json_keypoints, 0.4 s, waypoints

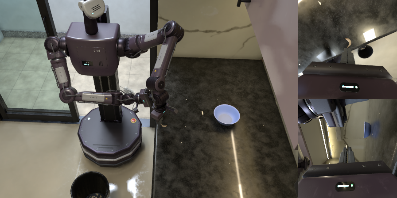R 297 413 954, 13 95 28, 3 27 -96, 4. L 425 402 886, -1 0 -100, 85 -53 -1, 0. Camera 1419 399 2140, -68 -4 -73, -6 100 0
{"right": {"points": [280.7, 298.9, 921.0, 296.1, 409.9, 965.5, 296.9, 416.3, 942.7]}, "left": {"points": [426.4, 401.5, 1005.9, 434.0, 396.5, 885.9, 416.9, 407.2, 886.0]}}

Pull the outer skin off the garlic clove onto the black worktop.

{"right": {"points": [280.4, 298.3, 921.8, 295.9, 409.4, 966.2, 297.0, 416.0, 942.5]}, "left": {"points": [425.7, 401.1, 983.7, 440.1, 392.6, 863.7, 411.0, 410.5, 863.8]}}
